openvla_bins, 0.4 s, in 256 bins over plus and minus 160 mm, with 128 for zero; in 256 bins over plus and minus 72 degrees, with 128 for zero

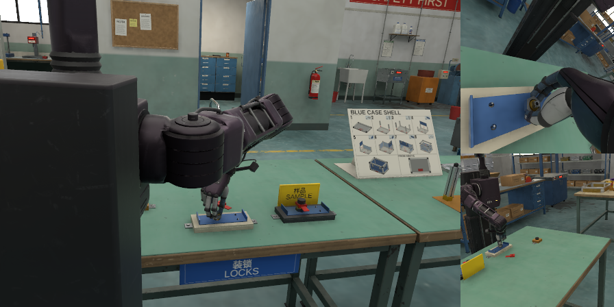R -38 171 1014, -5 95 30, -51 23 -83, 24, tips 12 21 105, 20 58 105, 5 58 105, -8 34 55, -18 33 49. Base. Camera 504, 5 -95 -30

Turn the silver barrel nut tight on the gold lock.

128 130 128 126 179 144 22 129 133 126 128 124 127 127 124 126 128 128 127 129 128 127 128 128 128
